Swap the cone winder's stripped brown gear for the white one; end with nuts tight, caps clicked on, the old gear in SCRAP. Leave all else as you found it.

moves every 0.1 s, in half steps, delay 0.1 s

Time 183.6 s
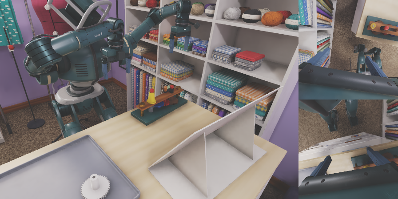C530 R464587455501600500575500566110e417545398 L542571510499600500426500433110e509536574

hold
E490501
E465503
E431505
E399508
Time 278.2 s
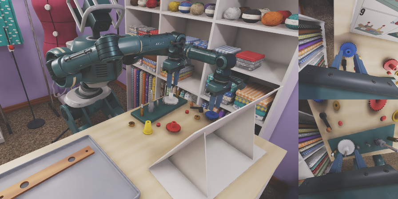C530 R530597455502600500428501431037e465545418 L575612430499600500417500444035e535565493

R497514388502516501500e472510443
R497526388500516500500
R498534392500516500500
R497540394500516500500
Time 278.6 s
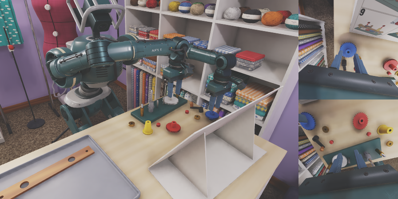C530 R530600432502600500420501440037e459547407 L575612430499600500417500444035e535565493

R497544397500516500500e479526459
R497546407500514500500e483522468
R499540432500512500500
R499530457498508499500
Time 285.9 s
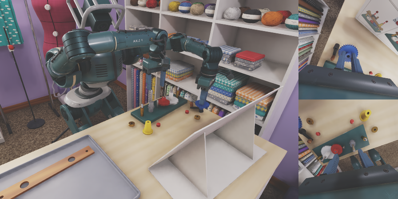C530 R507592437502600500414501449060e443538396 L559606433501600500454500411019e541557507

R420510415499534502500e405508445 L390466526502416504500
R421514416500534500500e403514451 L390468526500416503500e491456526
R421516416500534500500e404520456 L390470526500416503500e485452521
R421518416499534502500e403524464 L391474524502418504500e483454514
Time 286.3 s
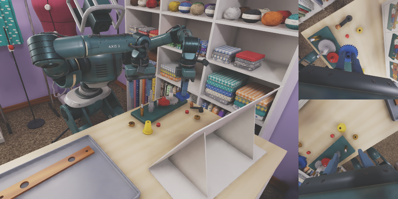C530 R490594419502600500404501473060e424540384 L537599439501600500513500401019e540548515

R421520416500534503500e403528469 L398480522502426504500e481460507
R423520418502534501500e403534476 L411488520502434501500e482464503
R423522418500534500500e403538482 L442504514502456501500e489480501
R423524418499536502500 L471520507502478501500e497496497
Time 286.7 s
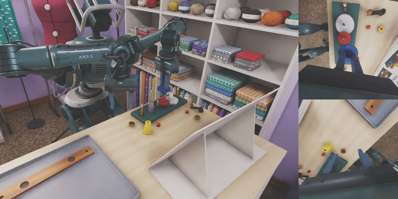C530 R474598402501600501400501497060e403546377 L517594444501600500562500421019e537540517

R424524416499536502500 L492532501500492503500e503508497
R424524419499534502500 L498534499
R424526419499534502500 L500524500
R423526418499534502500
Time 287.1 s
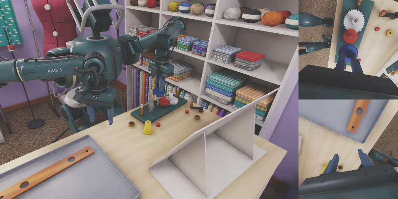C530 R458603385501600500403501523060e383556376 L513600444500600500569500428019e537540516

R423528418500534500500
R423530418500534500500
R426530417499534502500
R427532419499534502500
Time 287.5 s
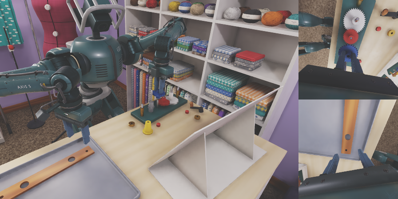C530 R442609368502600500411501546060e368568379 L513601444500600500569500428019e537541516

R427534422499534502500
R431536427499532502500
R449530445499524502500
R470524464500516500500
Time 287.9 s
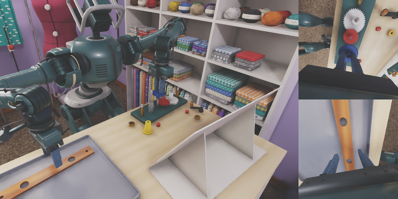C530 R426617352501600500425500566060e359576383 L513601444500600500569500428019e537541516

R486512483500508500500
hold
hold
R502500501
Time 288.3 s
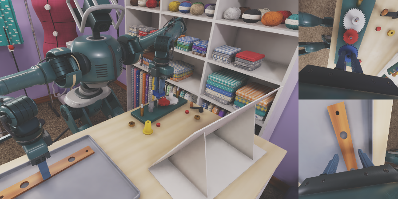C530 R422620347501600501430500572060e358578384 L513601444500600500569500428019e537541516

L500502500
L498510499
L498520499
L498522499
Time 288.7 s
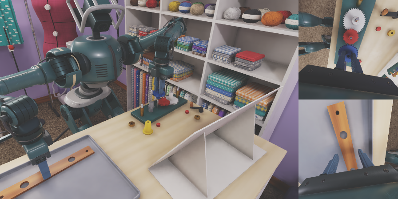C530 R422620347501600500430500572060e358578384 L513602444500600500569500428019e537541516

L500520500
L500512500
L500504500500498500500
L500500500
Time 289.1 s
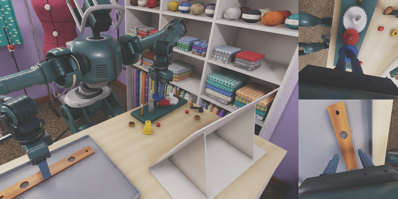C530 R422620347501600500430500572060e358578384 L513606444500600500569500428019e538543516

hold
R500502500 L500502500
R501508498 L500512500
R501516498 L500524500
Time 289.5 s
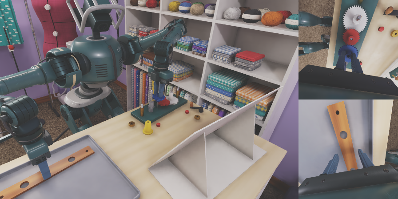C530 R422620347501600500430500572060e358578384 L513606444500600500570500428019e538543516

R503524500 L500536500
R502528501 L500542500
R500520500498500499500 L500536500
R500512500 L500522500
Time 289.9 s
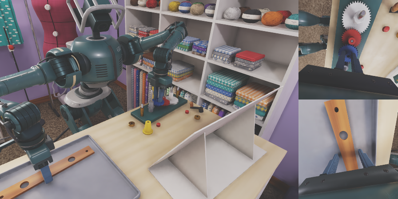C530 R423625347501600500430500572060e358578384 L513614444500600500570500428019e539546515

L502510501
hold
hold
R500500500500500500460 L502506501500500500516
R500500500500500500460
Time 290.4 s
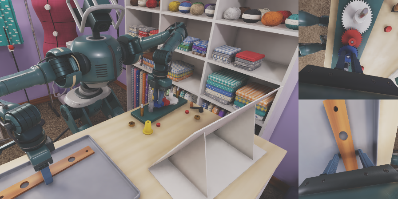C530 R423626347501600500430501572060e357579384 L513615444500600500570500428019e539547514

R500500500500500500460
R501500498500500500460
R500500500500500500460 L498500499
R500500500500500500490
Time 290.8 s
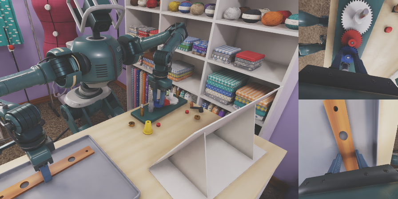C530 R423626347501600500430501572041e357579384 L513616444500600500570500428035e539547514

R500500500500500500490 L498498499
R500500500500500500490 L500484500
R500498500 L503470500500500500507
R502486501 L510464498500498500500
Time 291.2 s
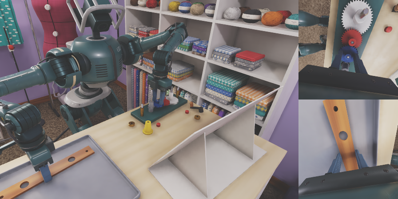C530 R423626347501600500430501572041e357579384 L513615444500600500570500428035e539546514

R506472505 L524468494500496500500e495486503
R525458526 L551482485500492500500e499496502
R544450547 L580498475500486500500e504510495
R561448564 L598512472500484500500
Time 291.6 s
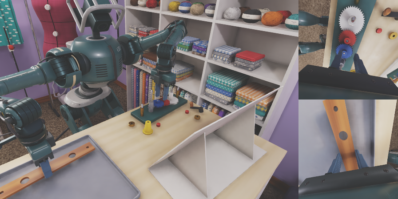C530 R425621349501600500430501572041e358577383 L518608442500600500572500430040e539544515

R568452572e538456482 L602518471500484500500
R570458576 L602526471501482498500
R572458576 L601528469500482497500
R573464578 L598532470498484499500
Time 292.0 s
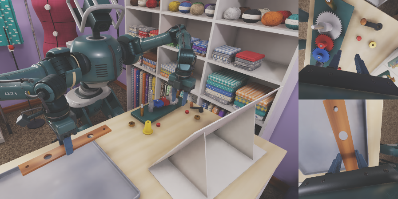C530 R438610363501600499430502572041e366569380 L539612437499600501580501440042e540550512

R573464578 L591534474498486499500
R573466578e570440491 L568532481501488498500
R576468578 L540524486500492497500
R576468578 L516512493
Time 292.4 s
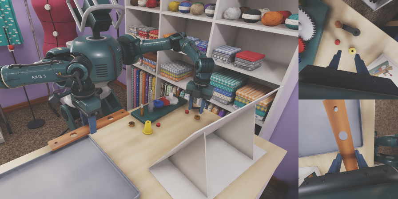C530 R453603380501600499430501572041e379558376 L557618431499600501586501449042e540558505

R574470580
R576470578e586444512 L500500500500500500500
R576472578
R576472578
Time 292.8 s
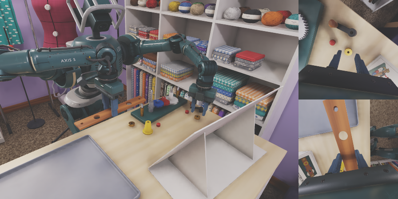C530 R469597396501600499430501572041e396547377 L559620431500600501587500450042e540559504

R577476579
R577478579500500500500e593460538
R576478581e592462545
R576480581e588470550 L500500500
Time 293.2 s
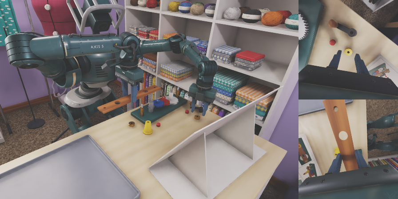C530 R485591413501600499430501572041e416538383 L559620430500600501587500450042e540559503

R576482581e587478551
R577488579e585484557
R577492579e584490562
R574502580e580498564
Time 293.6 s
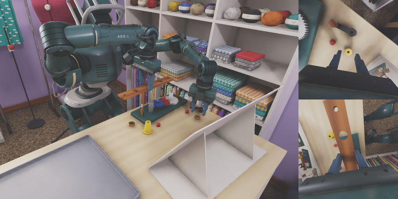C530 R501587430500600499430501572041e435532395 L559620430500600501587500450042e540559503

R569508573e572506560
R549520551e551510542
R527524527
R511518509
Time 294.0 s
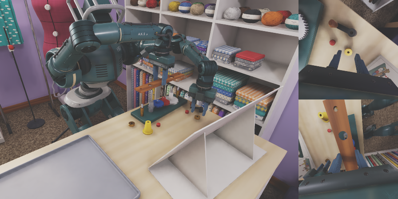C530 R514589445500600499430501572041e450533407 L559620431500600501587500450042e540559503

hold
hold
hold
hold
R497510500
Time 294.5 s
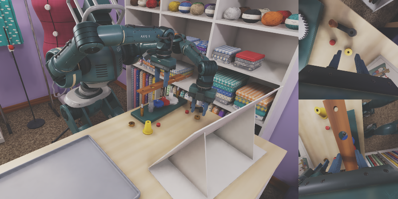C530 R516592446501600499430501572041e451534408 L559620430500600501587500450042e540559503

R496524502
R497540500
R498548499
R500546500
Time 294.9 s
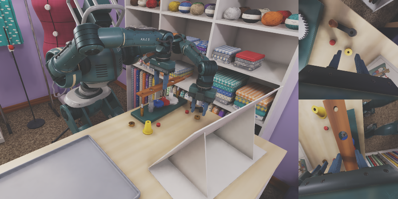C530 R515596446501600499430501572041e452536407 L559620430500600501587500450042e540559503

R500534500
R500518500
hold
hold
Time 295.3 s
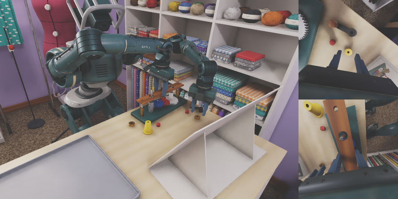C530 R515604446501600499430501572041e453539405 L559620430500600501587500450042e540559503

hold
R500508500e499496502
R500516500501502498500
R500520503
R500520500
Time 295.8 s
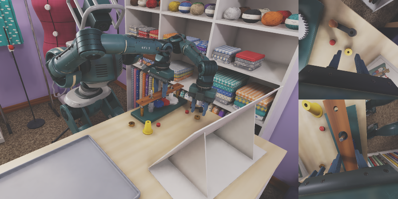C530 R515605446501600500431501572041e453538405 L559620430500600501587500450042e540559503

R500520500
R500520500
R500520500
R500518500
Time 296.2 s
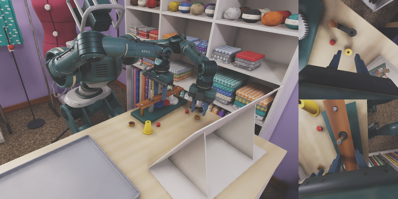C530 R515609446502600500431501572041e454540404 L559620430500600501587500450042e540559503

R500510500
hold
hold
R500506500502500501519
hold
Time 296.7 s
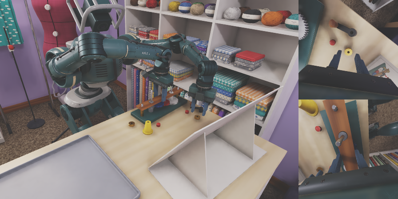C530 R515611446501600500431501572041e454541404 L559620430500600501587500450042e540559503

R500504500500500500500
hold
hold
hold
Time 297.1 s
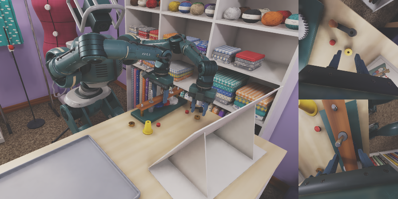C530 R515612446501600500431501572060e454542404 L559620430500600501587500450042e540559503

R500492500
R500478500
R498454499500478500482e490484502
R495430493500442500500e484484497
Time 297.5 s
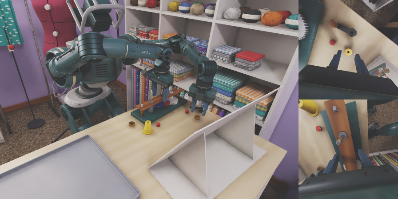C530 R515609446501600500430501571060e454541404 L559620430500600501587500450042e540559503

R486418483500410500500e476490482
R470422467500396500500e464494468
R454442452500392500500e453502453
R442466439497390500500e445514441
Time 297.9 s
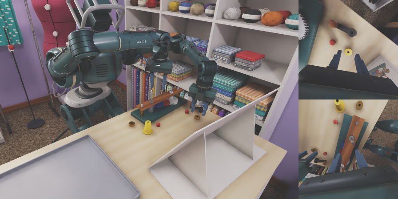C530 R511593441501600501401501515042e449538401 L559620430500600501587500450042e540559503

R437490432497390500500e441528436
R437508432499390502500e439538436
R436524434500388503500e436544439
R439536436500390500500e437550445
